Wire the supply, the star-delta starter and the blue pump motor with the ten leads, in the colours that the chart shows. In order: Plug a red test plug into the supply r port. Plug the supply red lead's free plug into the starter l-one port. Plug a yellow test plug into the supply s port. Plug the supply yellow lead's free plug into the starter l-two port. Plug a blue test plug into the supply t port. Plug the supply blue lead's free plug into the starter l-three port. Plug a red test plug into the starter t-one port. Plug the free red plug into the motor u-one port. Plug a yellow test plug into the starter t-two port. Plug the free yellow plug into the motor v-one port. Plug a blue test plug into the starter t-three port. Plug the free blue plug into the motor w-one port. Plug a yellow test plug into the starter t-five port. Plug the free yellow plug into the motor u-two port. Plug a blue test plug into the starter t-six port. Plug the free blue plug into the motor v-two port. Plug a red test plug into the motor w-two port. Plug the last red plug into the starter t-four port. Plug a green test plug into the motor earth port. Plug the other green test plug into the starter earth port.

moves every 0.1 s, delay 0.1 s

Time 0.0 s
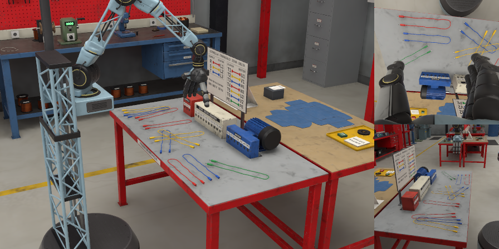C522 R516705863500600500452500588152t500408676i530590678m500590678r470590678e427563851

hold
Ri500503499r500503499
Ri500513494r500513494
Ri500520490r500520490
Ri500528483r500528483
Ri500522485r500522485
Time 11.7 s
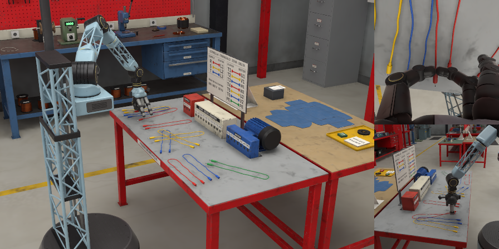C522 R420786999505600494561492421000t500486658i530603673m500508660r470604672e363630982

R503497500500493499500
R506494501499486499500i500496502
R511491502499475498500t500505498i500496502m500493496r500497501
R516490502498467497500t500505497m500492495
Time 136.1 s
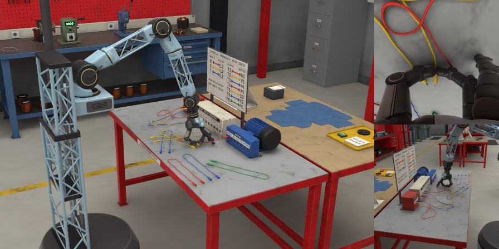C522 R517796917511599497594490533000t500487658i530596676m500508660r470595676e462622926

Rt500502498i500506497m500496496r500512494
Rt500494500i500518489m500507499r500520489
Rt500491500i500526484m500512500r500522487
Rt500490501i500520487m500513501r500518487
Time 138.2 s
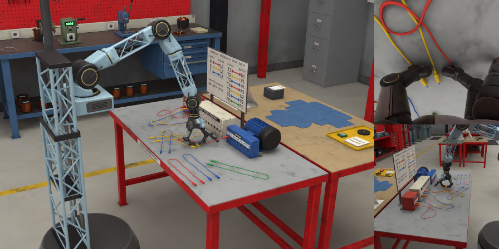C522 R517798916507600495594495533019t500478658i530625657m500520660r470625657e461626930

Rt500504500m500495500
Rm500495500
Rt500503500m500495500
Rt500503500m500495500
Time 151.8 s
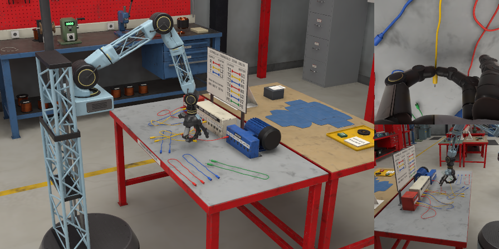C522 R510787909502600503566497575000t500486657i530604672m500507660r470604671e466611906

hold
Rm500487492r500494503
R501499500500499500500
R503495499501495499500i500498501
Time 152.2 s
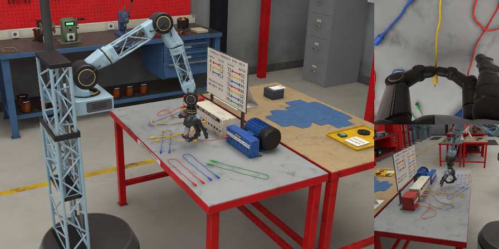C522 R510787909501600502566497575000t500486657i530599675m500507660r470597675e466611907

R507491497502489498500
R514487494505480498500e507491466
R521486493507474498500e511492451
R525488491508471498500
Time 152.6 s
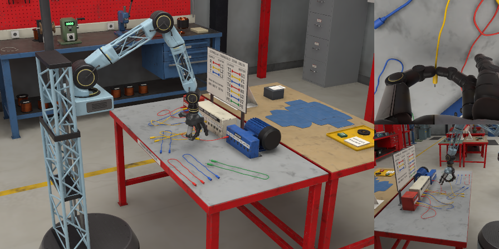C522 R514783907503600508548492587000t500486657i530597676m500507660r470595676e467608899

R527491490508471499500
R530494489509470499500
R535496489510467500500
R540498488510465502500e519532450
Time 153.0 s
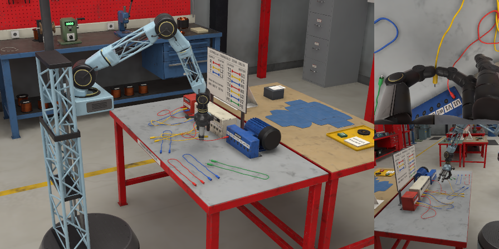C522 R526779904498598520505480598000t500486657i530597676m500507660r470595676e473610876

R543502491509466503500
R543506496508469503500
R541513504506478503500
R538519511503488502500
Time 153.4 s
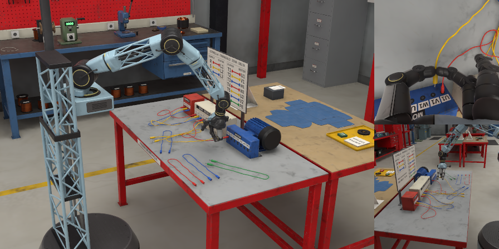C522 R544780901483595527461468586000t500486657i530597676m500507660r470595676e482626860

R528518514
R518511510
R508504504
R503501502501500499500
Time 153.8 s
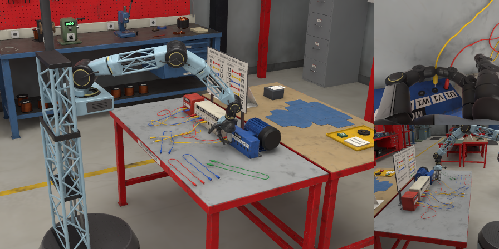C522 R555786905479594527455466583000t500486657i530597676m500507660r470595676e487643863

R500501501
hold
hold
hold
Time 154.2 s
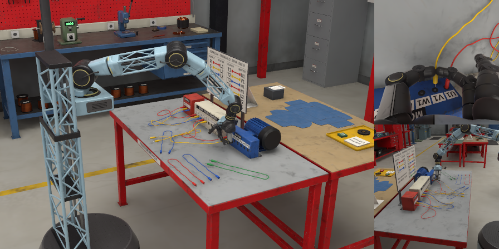C522 R555787905480594528455465582000t500486657i530597676m500507660r470595676e487644862

hold
R501500501
R502500502
R503500502
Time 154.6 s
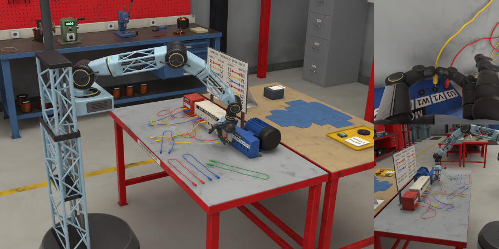C522 R555787906480594528455465582000t500486657i530597676m500507660r470595676e487644863

R504500502
R504501503
R504502503
R504502503
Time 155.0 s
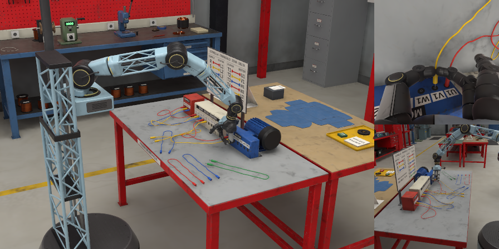C522 R557787907480594528455465582000t500486657i530597676m500507660r470595676e487646863

R504502503
R504502503
R504500502500500498500
R503498501502498495500
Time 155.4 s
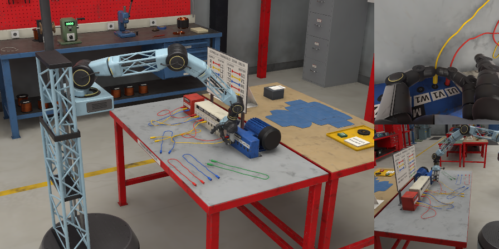C522 R559788908480594528455466582000t500486657i530597676m500507660r470595676e488648865

R502495501504497493500
R502494501505497492500
R503494501505497493500
R503495501503498496500
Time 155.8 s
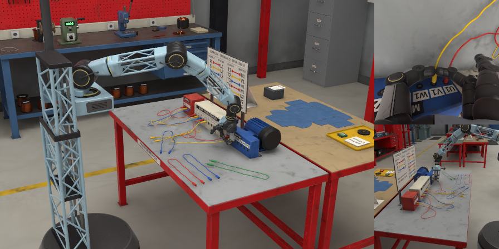C522 R559787908488594532449466579000t500486658i530597676m500507660r470595676e487644861

R503497502
hold
hold
hold
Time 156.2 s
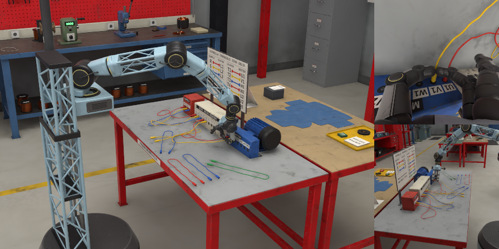C522 R560786909489594534447466578000t500486658i530597676m500507660r470595676e487644858

hold
R503498502
R505498502
R506498503
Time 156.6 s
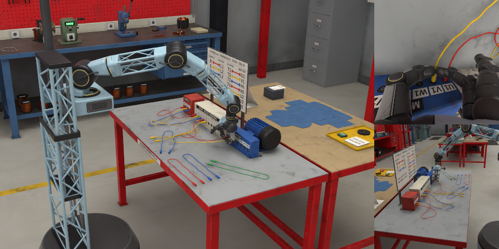C522 R560786909489593534447466578000t500486658i530597676m500507660r470595676e487644859

R508498504
R509498505
R509498505
R505498502
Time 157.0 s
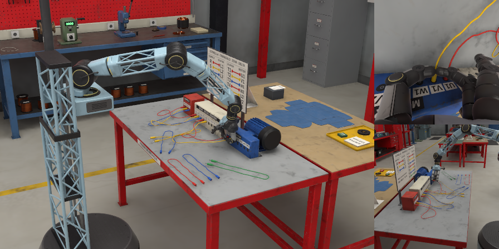C522 R561787909488593534447466578000t500486658i530597676m500507660r470595676e487645859

R503497501
R501497500
hold
hold
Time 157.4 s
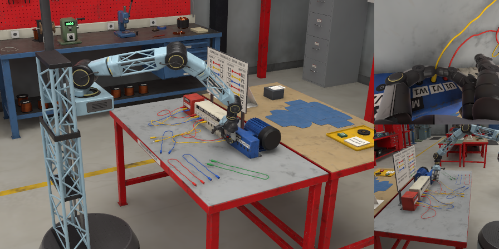C522 R561786909489593534447466578000t500486658i530597676m500507660r470595676e487645859

R500500500500500500500
hold
hold
hold
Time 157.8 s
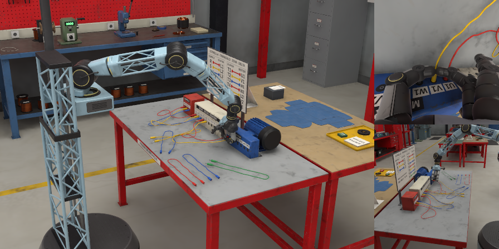C522 R561787909489593534447466578000t500486658i530597676m500507660r470595676e487645859

hold
Rt500508495i500502499m500489493r500502499
Rt500501498i500513492m500498497r500513493
Rt500494499i500517490m500509499r500521488
Rt500492500i500522485m500513500r500523486
Rt500491500i500516489m500514501r500518487
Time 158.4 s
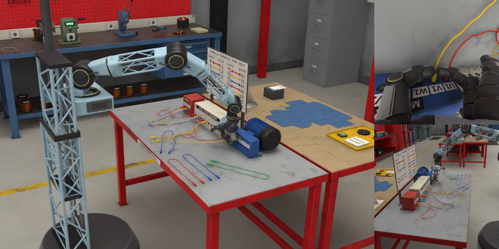C522 R561787909489593534447466578004t500484657i530610668m500511658r470610668e487645859

Ri500511491m500507501
Rt500498500r500504496
Rr500505496
R500495498i500503497
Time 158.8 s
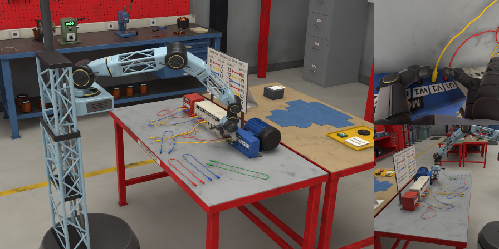C522 R561786909489593534447466578021t500477657i530622659m500521660r470621661e487645859

R500487495500500499500r500504496
R493480491500506499500r500501499
R478479488498517499500
R466483488496527500500
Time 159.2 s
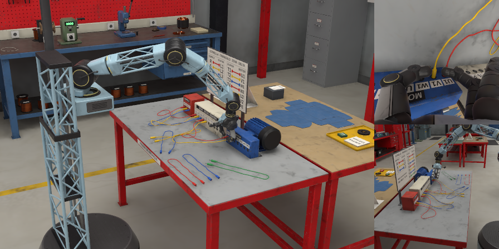C522 R559781907492594534452467581020t500477658i530622659m500521660r470625656e486639857

R458491492496532500500
R454497493495536501500
R451499492495538502500
R450498493494539502500
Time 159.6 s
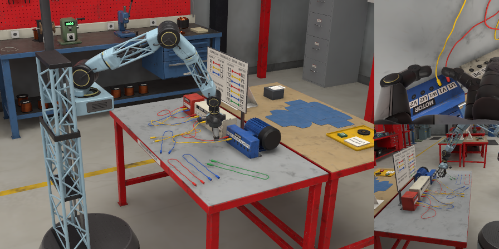C522 R541778903507596528498472596020t500477658i530622659m500521660r470625657e478617860

R450498492494540503500
R451498493495540504500
R451499493496540505500
R451499493496540506500
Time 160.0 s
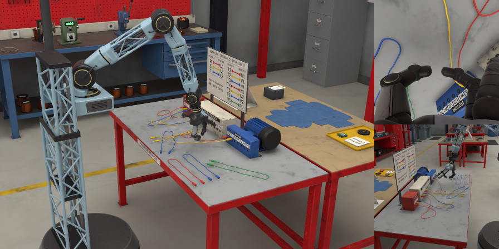C522 R520777899516598514555480581020t500477658i530622659m500521660r470625657e469603875

R451500493497540506500
R452500494498540506500
R452501493499540507500
R454503493500539507500
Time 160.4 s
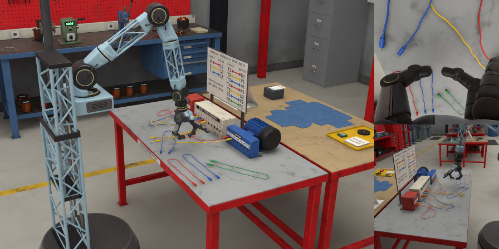C522 R499777895512599502593488534020t500477658i530622659m500521660r470625657e462597890

R456506494501537506500
R461508494501533505500
R472508495501524504500
R482506498501515503500
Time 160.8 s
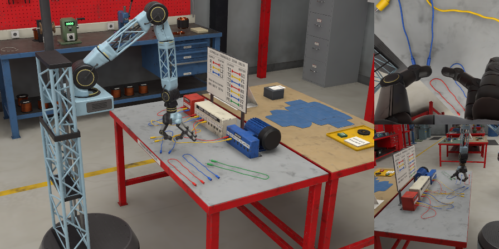C522 R481779892505600499598495482020t500477658i530622659m500521660r470625657e460595893

R492504499501507502500
hold
hold
hold
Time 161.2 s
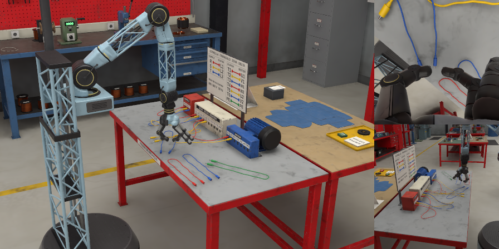C522 R478780892503600500596497473020t500477658i530622659m500521660r470625657e462597890

R500506501
R500513502
R501524503e522523478
R501532504e528532469
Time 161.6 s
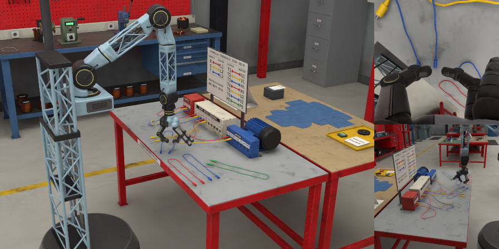C522 R478784892503600500596497473020t500477658i530622659m500521660r470625657e464599889

R501531503
R500525502
R500517501
R500511500
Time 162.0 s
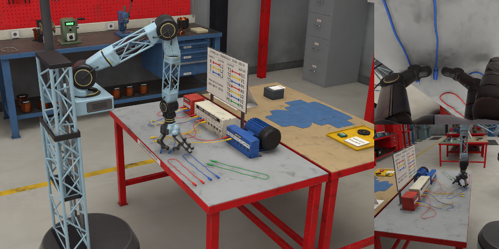C522 R478797894502600499596497473020t500477658i530622659m500521660r470625657e474612880

hold
hold
Rt500501501i500503498m500499501
R500501500500501500500t500504501m500496501
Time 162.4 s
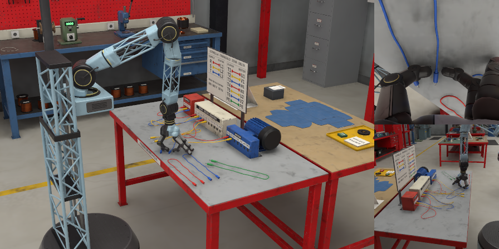C522 R478798894503600500596497473020t500478657i530622659m500521660r470625657e476615878

Rm500495500
Rt500504501m500495500
Rt500503501m500495500
Rt500503501m500495500
